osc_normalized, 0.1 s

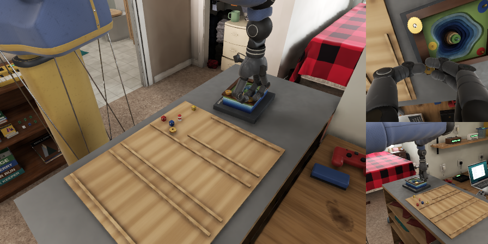R 846 39 938, 1 1 -100, 51 86 1, 5, tips 0 -15 158, 15 5 158, -15 20 160. Camera 953 -728 1438, -35 69 -63, 91 42 -4

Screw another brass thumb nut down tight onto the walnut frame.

[0.000, 0.000, 0.000, 0.003, 0.000, -0.123, 1.00, 0.000, 0.000, 0.000, 0.000, 0.000, 0.000, 0.000, 0.000, 0.000]
